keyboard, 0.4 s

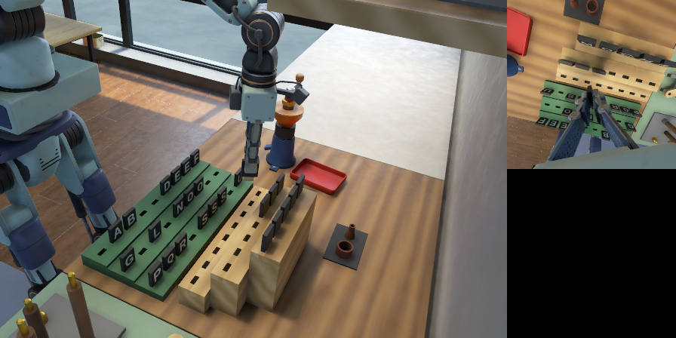R 31 496 720, -1 100 1, 9 1 -100, 8. Base. Camera 714, 4 58 81, 100 -7 0

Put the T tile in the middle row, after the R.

> d14 f11 s51 q45 l1 x8
